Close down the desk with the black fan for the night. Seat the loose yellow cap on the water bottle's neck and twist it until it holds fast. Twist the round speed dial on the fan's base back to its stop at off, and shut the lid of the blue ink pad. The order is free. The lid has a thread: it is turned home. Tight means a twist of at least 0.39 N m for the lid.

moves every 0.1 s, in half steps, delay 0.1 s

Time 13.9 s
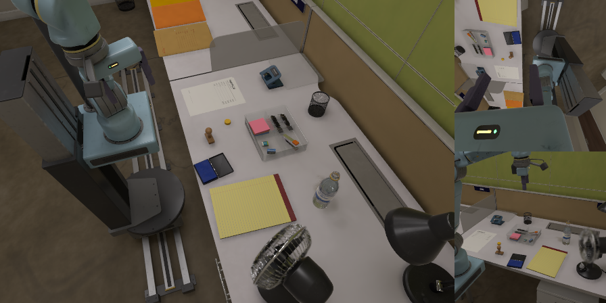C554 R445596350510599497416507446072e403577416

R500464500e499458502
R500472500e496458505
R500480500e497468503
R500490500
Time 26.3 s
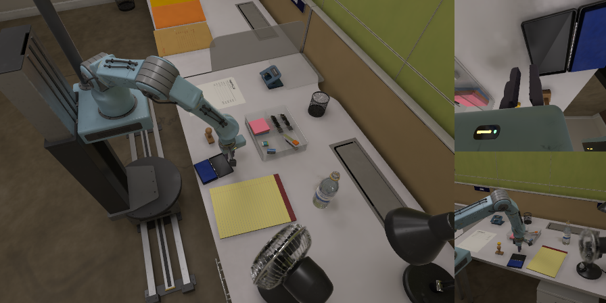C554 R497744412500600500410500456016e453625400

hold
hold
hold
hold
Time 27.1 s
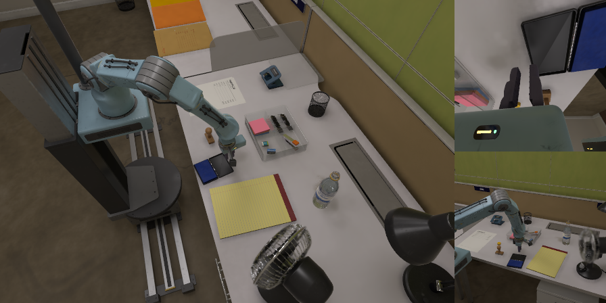C554 R497744412500600500410500456016e453625400

hold
hold
hold
hold
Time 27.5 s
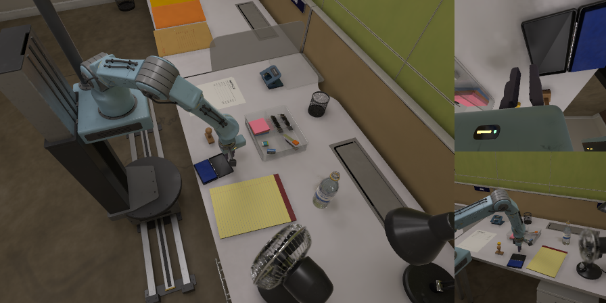C554 R497744412500600500410500456016e453625400

hold
hold
hold
hold
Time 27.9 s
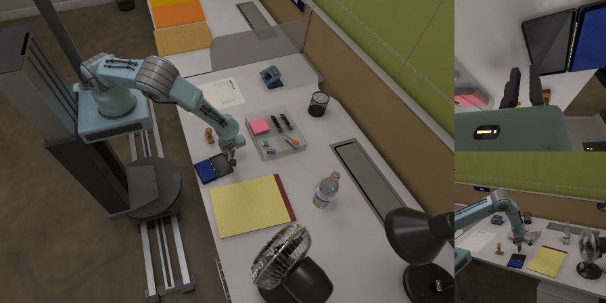C554 R497744412500600500410500456016e453625400

hold
hold
hold
hold
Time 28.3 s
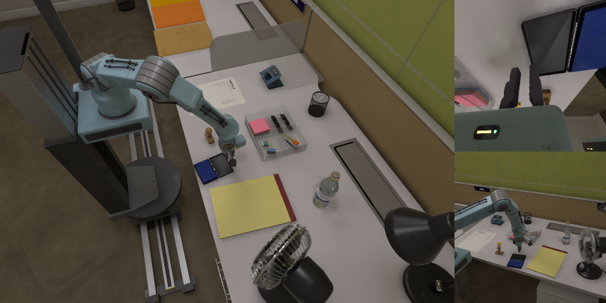C554 R497744412500600500410500456016e453625400

hold
hold
hold
hold
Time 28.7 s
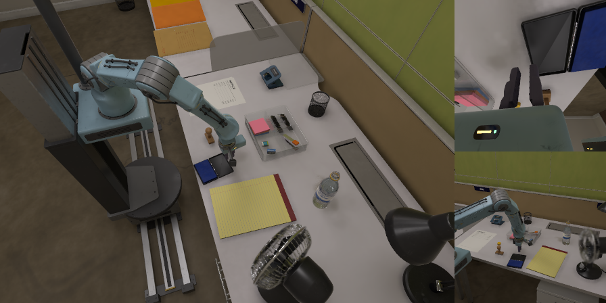C554 R497744412500600500410500456016e453625400

hold
hold
hold
hold
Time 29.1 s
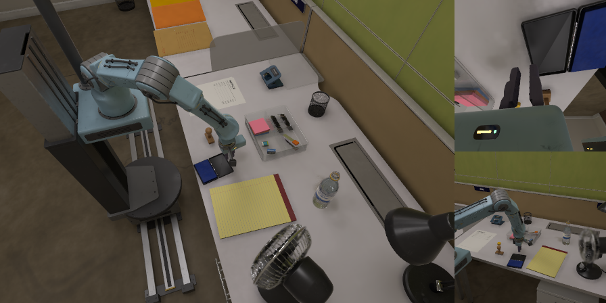C554 R497744412500600500410500456016e453625400

R498510499e499510494
R497522497e504518493
R495532496
R497534497
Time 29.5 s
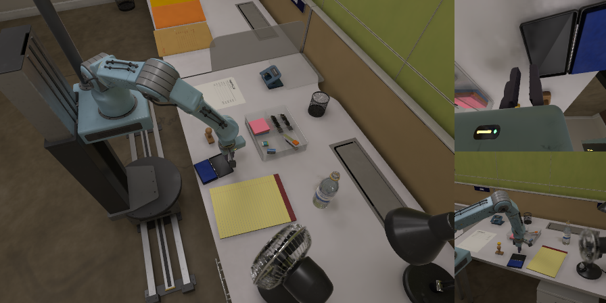C554 R497746412500600500410500456016e453627399

R496532499
R498522499
R500510500
hold
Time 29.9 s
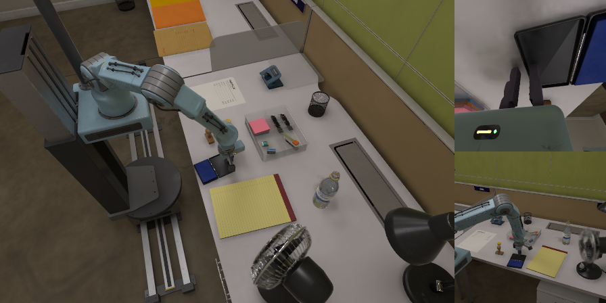C554 R496752411500600500410500456016e455631399

hold
hold
R500504500500500500483
hold
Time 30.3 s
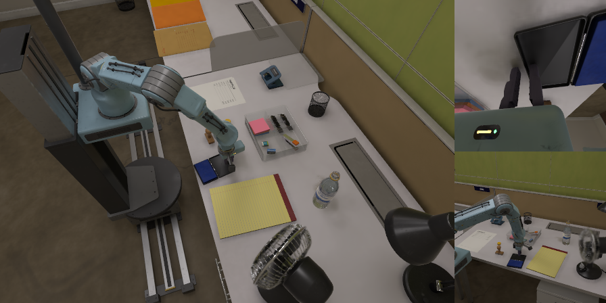C554 R496752411500600500410500456016e455631399

hold
hold
hold
hold
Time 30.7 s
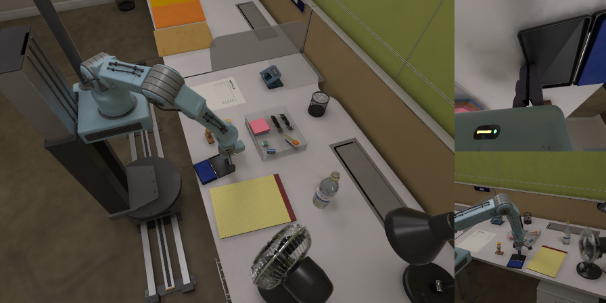C554 R496752412500600500410500456002e455631399

hold
R498502499
R498500499501500498500
R498494499505500491500
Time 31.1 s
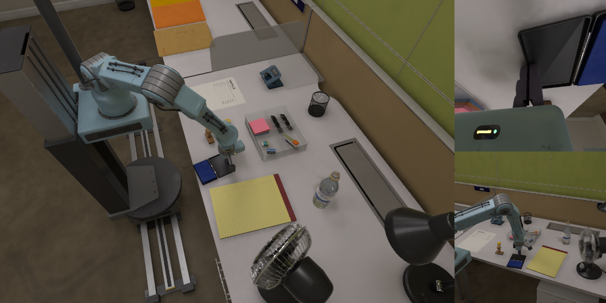C554 R496752412500600500410500456002e455631399

R500488500508500484500
R500484500512500473500
R500480500515500469500
R497480497515500469500
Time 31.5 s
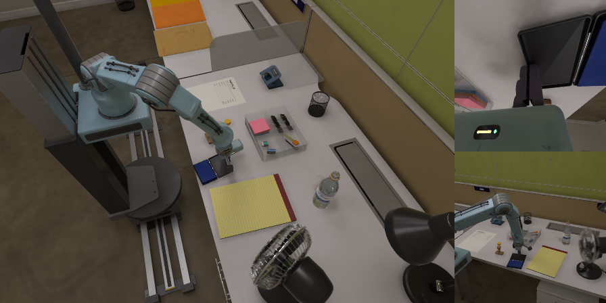C554 R496750412512599506411513456002e452628397

R496484499514500473500
R494484501514500473500e517470540
R493482499515500469500e516476534
R493480496517500467500e494492501
